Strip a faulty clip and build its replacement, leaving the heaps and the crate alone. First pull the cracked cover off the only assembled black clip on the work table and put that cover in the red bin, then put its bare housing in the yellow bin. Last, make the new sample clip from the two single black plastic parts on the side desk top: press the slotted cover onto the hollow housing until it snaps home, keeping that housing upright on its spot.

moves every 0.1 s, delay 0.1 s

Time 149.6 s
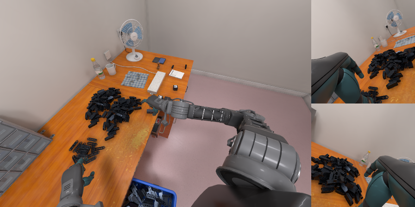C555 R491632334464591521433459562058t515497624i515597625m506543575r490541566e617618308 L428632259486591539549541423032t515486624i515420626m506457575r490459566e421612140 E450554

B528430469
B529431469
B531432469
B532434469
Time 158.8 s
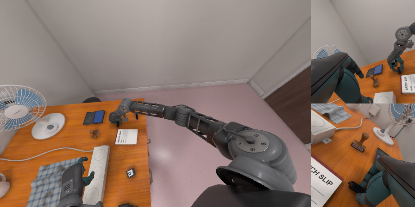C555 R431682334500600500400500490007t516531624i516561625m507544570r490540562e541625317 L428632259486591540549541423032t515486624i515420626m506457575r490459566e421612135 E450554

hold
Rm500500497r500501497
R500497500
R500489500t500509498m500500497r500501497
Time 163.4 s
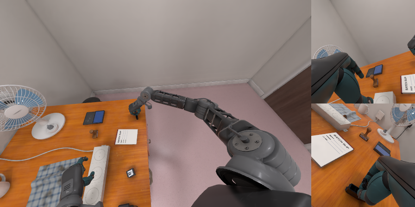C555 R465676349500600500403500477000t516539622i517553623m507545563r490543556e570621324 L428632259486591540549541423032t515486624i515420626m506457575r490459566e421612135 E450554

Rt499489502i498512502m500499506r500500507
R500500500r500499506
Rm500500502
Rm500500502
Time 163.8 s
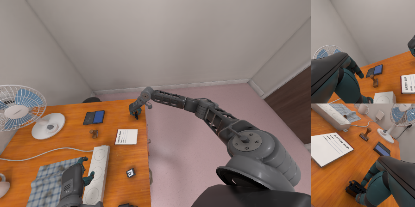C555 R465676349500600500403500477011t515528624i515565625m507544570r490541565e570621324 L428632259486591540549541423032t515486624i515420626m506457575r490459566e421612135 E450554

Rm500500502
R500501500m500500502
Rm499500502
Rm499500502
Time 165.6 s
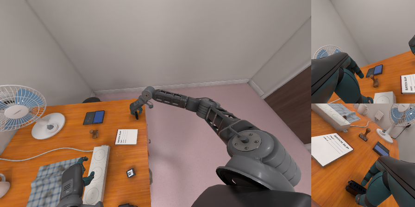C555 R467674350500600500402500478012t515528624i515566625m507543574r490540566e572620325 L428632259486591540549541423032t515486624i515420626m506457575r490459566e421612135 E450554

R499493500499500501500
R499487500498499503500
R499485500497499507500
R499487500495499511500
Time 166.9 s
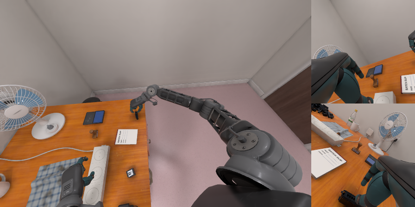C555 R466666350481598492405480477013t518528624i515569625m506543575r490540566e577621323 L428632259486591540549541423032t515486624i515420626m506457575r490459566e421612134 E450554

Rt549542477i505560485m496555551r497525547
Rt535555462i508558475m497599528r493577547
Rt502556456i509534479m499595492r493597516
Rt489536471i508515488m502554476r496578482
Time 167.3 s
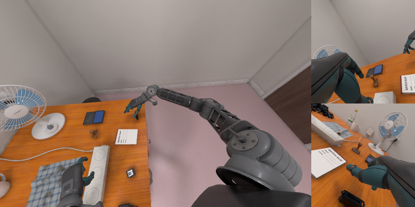C555 R465666349481598492405480477034t570586587i522635605m502635617r484610620e577621323 L428632259486591540549541423032t515486624i515420626m506457575r490459566e421612135 E450554

Rt493513488i505507494m502511492r499526486
Rt499498502i499494506m501492507r500504496
Rt499485510i491462524m499455521r501476514
Rt488473513i490430527m500412501r504429510
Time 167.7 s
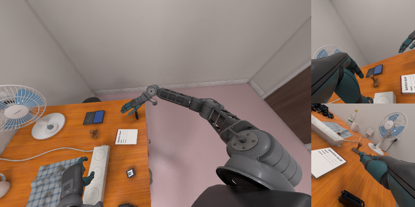C555 R465666350481598492405480477020t560596581i522628612m504633618r483633608e577621323 L428632259486591540549541423032t515486624i515420626m506457575r490459566e421612135 E450554

Rt476462507i495421513m502410463r507408474
Rt468459496i500448501m503446454r506433448
Rt476472493
Rt485484494
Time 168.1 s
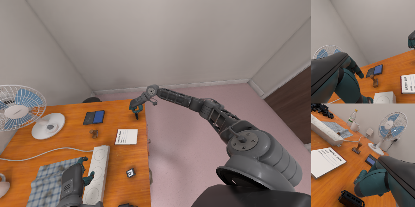C555 R466666349481598492405480477000t528551584i517552626m506544581r490540571e577621323 L428632259486591540549541423032t515486624i515420626m506457575r490459566e421612135 E450554

Ri500496499m500499494r500500495
R500502500t497497498i500498500m500500494
R502508501498499504500t499498499i500497499m500500496
R504515502497499508500
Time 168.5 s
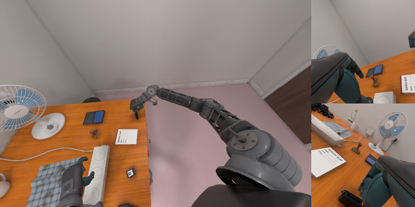C555 R466668350479597491406478476000t521545580i517549625m506544575r490540566e577622323 L428632259486591540549541423032t515486624i515420626m506457575r490459566e421612134 E450554

R505516501497499509500
R504513501497499507500i500499500
R501507502i500498500
Ri500499500
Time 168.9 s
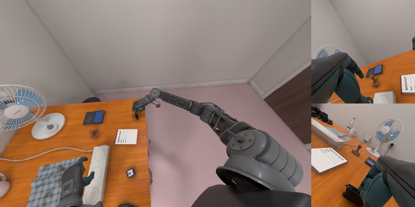C555 R467673350470594486408467476000t521544580i517547624m506544574r490540566e578626319 L428632259486591540549541423032t515486624i515420626m506457575r490459566e421612135 E450554

R500500500i500501500
hold
R500500500500500501500
R499502500i500502501
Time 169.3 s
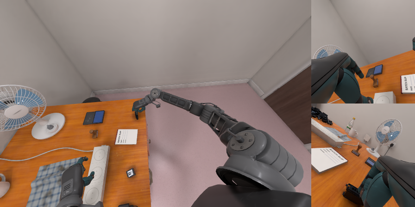C555 R467673350470594486409467476000t521544580i518546624m506544574r490540566e578626319 L428632259486591540549541423032t515486624i515420626m506457575r490459566e421612135 E450554

R499504500500500500500i500502501
R500504500
R500504500
R500504500
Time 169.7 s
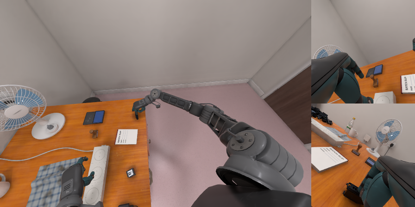C555 R467675350469594487409467476000t521544580i518548624m506544574r490540566e577626319 L428632259486591540549541423032t515486624i515420626m506457575r490459566e421612135 E450554

R501504500
R501504500
Ri499500500
hold
Ri499500500
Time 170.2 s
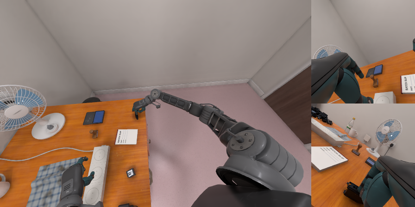C555 R467675350469594486409467476000t521544580i517548625m506544574r490540566e577627318 L428632259486591540549541423032t515486624i515420626m506457575r490459566e421612134 E450554

hold
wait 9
R501505499
R502507498
R503509498
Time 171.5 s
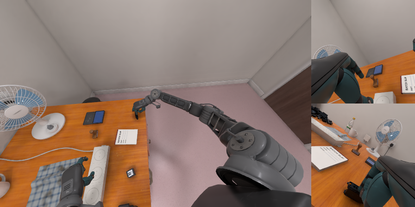C555 R467675350469594487409466476000t521544580i517548625m506544574r490540566e578627318 L428632259486591540549541423032t515486624i515420626m506457575r490459566e421612134 E450554

R504511498
hold
R503511497
Ri500497499
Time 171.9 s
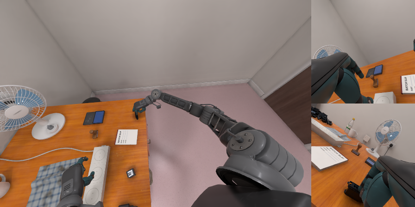C555 R467675350468594486409466476000t521544580i517550625m506544574r490540566e578627318 L428632259486591540549541423032t515486624i515420626m506457575r490459566e421612134 E450554

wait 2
R503513497
R504516497i500496499
R505518496
R506520496
R506522496
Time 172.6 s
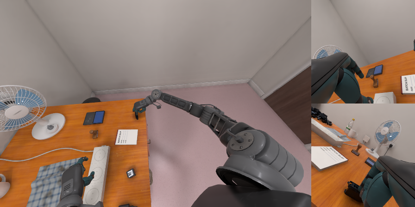C555 R467676350467593486409465476000t521544580i517550625m506544574r490540566e579627317 L428632259486591540549541423032t515486624i515420626m506457575r490459566e421612134 E450554

R507524496
hold
R506524495
hold
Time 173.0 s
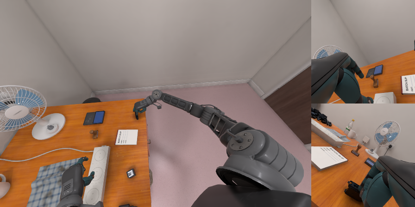C555 R468676350466593486410464476000t521544580i517551625m506544574r490540566e579628317 L428632259486591540549541423032t515486624i515420626m506457575r490459566e421612134 E450554

Ri501494498
hold
Ri501493498
hold
R507526494
R507528494i501493497
R507528493i501492497
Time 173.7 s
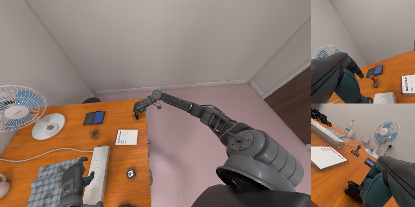C555 R468676350466593486410463476000t521544580i517552626m506544574r490540566e579628317 L428632259486591540549541423032t515486624i515420626m506457575r490459566e421612134 E450554

Ri502490496
Ri502490496
hold
Ri501489496
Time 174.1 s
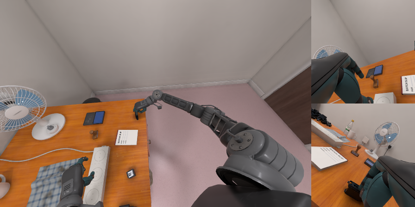C555 R468675350465593486410463476000t521544580i517553626m506544574r490540566e579628317 L428632259486591540549541423032t515486624i515420626m506457575r490459566e421612134 E450554

Ri502488495
Ri502487495
R508531493
R509533492i502486495
R509533492
hold
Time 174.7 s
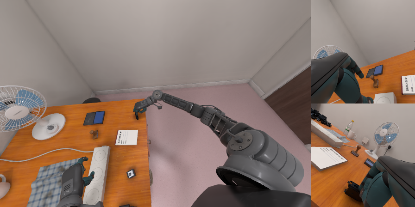C555 R468676350465593486410462476000t521544580i516553626m506544574r490540566e580628316 L428632259486591540549541423032t515486624i515420626m506457575r490459566e421612134 E450554

Ri503483493
Ri503482493
Ri503481493
hold
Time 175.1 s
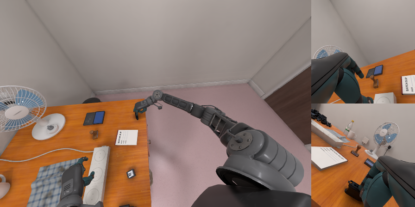C555 R468676351465593487410462477000t521544580i519553626m506544574r490540566e580628316 L428632259486591540549541423032t515486624i515420626m506457575r490459566e421612134 E450554

Ri499480492
R510534488i500479491
R510535490i501481492
R510536493i503481492
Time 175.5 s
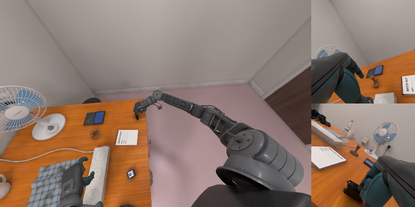C555 R468676350465592486410462477000t521544580i518550625m506544574r490540566e580628316 L428632259486591540549541423032t515486624i515420626m506457575r490459566e421612134 E450554

hold
hold
Ri504482492
hold
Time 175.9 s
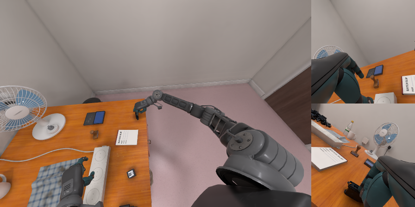C555 R468676350464592485411462477000t521544580i517549625m506544574r490540566e579628316 L428632259486591540549541423032t515486624i515420626m506457575r490459566e421612134 E450554

hold
R508530494
R505524494
R503518495
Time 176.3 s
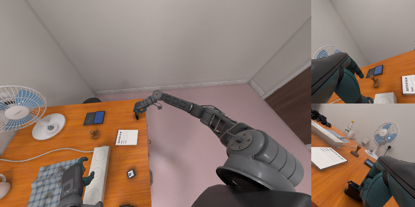C555 R468675350465593486410463476000t521544580i517549625m506544574r490540566e579628317 L428632259486591540549541423032t515486624i515420626m506457575r490459566e421612134 E450554

R501512496i504482491
R501508497
R501504498
R500502499i503492495
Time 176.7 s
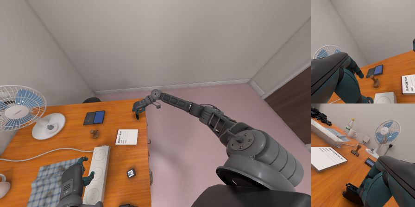C555 R467675350469594486409466476000t521544580i520534618m506544574r490540566e578627318 L428631259486591540549541423032t515486624i515420626m506457575r490459566e421612134 E450554

R496496501i502496498
R494495504i499506504
R495498506i498509505
R498502504i498508504
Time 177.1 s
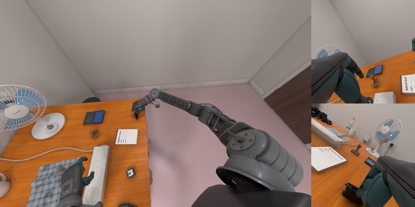C555 R465674351469594486409467476000t521543580i519538620m506544574r490540566e575627319 L428631259486591540549541423032t515486624i515420626m506457575r490459566e421612135 E450554

R500505501i499505502
R501505500i499505502e501498501
R502504500i500502501
R502505499i500503501
